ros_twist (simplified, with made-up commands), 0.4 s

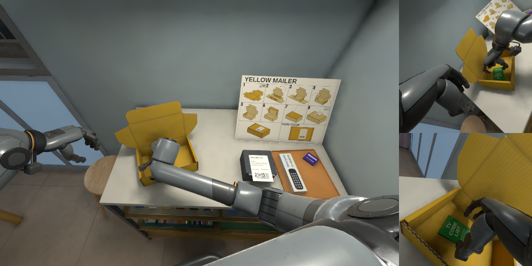R 550 22 44, 0 0 -100, 98 20 0, 40, tips 16 8 117, 27 85 118, 6 44 65, -13 42 58. L 529 230 220, 7 -8 -99, -72 69 -11, 34, tips 17 -22 124, 26 -72 125, 6 -72 125, -15 -72 121. Base. Head -17 50. Camera 125 -22 692, 61 -19 -77, -29 -96 0

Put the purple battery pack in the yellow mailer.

right_twist: {linear: {x: -0.010, y: -0.050, z: 0.191}, angular: {x: 0.01, y: -0.01, z: -0.16}}
right_gripper: {position: 0.039}
right_thumb: {thumb_x: 0.000, thumb_y: 0.000, thumb_z: 0.000}
right_index: {index_x: 0.001, index_y: -0.002, index_z: -0.002}
right_middle: {middle_x: 0.000, middle_y: -0.001, middle_z: 0.017}
right_ring: {ring_x: 0.001, ring_y: -0.003, ring_z: 0.014}
left_twist: {linear: {x: 0.000, y: 0.000, z: 0.000}, angular: {x: 0.00, y: 0.00, z: 0.00}}
left_gripper: {position: 0.034}
left_thumb: {thumb_x: 0.000, thumb_y: 0.000, thumb_z: 0.000}
left_index: {index_x: 0.000, index_y: 0.000, index_z: 0.000}
left_middle: {middle_x: 0.000, middle_y: 0.000, middle_z: 0.000}
left_ring: {ring_x: 0.000, ring_y: 0.000, ring_z: 0.000}
cmd_vel: {linear: {x: 0.000, y: 0.000}, angular: {z: 0.000}}
head: {pan: 0.00, tilt: 0.00}
